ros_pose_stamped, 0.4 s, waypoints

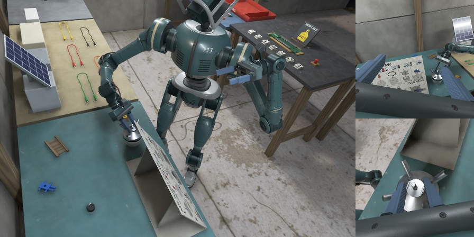R 456 -141 105, 10 68 -73, 99 -12 3, 35. L 351 198 466, 64 -74 -21, -76 -56 -33, 110. Base. Camera 1155 282 983, -69 -20 -70, -39 91 12
right_pose: {position: {x: 0.4556, y: -0.1408, z: 0.1046}, orientation: {x: -0.693, y: -0.620, z: -0.285, w: 0.234}}
right_gripper: {position: 0.0346}
left_pose: {position: {x: 0.3512, y: 0.1980, z: 0.4658}, orientation: {x: 0.640, y: -0.441, z: 0.609, w: 0.159}}
left_gripper: {position: 0.1100}
base: {forward: 0.0000, left: 0.0000, turn_left: 0.000}

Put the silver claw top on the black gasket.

right_pose: {position: {x: 0.4557, y: -0.1406, z: 0.0938}, orientation: {x: -0.692, y: -0.620, z: -0.286, w: 0.234}}
right_gripper: {position: 0.0192}
left_pose: {position: {x: 0.3512, y: 0.1982, z: 0.4658}, orientation: {x: 0.640, y: -0.441, z: 0.609, w: 0.159}}
base: {forward: 0.0000, left: 0.0001, turn_left: 0.000}
